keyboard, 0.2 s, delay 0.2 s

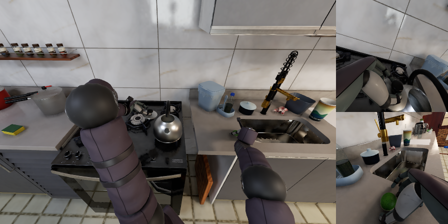R 477 665 640, -14 77 63, 98 0 21, 49, tips 15 -3 140, 15 86 140, 7 35 79, -9 32 70, -22 32 63. L -117 493 654, 78 59 22, 27 0 -96, 17, tips 16 -16 139, 15 -57 140, 7 -37 66, -9 -36 57, -23 -36 52. Camera 679, 0 61 79, 100 0 0

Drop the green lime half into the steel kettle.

R> x6 thumb 0 6 0 index 0 -6 0 L> x15
